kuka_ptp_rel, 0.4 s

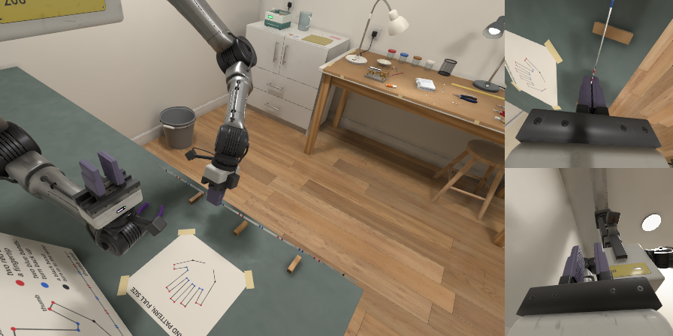R joints -1 -7 -8 83 -7 97 -8, 380 -135 318, 0 0 100, 0 100 0, 20. L joints 31 36 -72 95 56 -57 54, 403 118 52, 1 -37 -93, -3 93 -37, 0. Torso joints 608. Camera 760 -288 632, -40 65 -65, 81 58 9

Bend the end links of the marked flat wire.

R: PTP_REL {A1 0.04, A2 -0.01, A3 0.00, A4 -0.05, A5 0.00, A6 0.02, A7 0.00}
L: PTP_REL {A1 0.60, A2 0.15, A3 -0.06, A4 1.29, A5 -0.78, A6 -1.91, A7 1.51}
L: GRIP(0.1)
